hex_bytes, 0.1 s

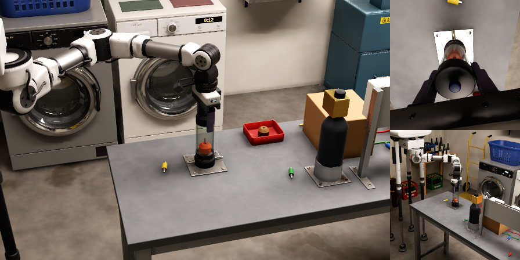R 35 873 1468, 0 100 0, -39 0 92, 58. Base. Camera 1029, 0 52 85, 100 0 0

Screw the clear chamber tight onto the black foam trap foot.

800800800801800A6B8FD800800800
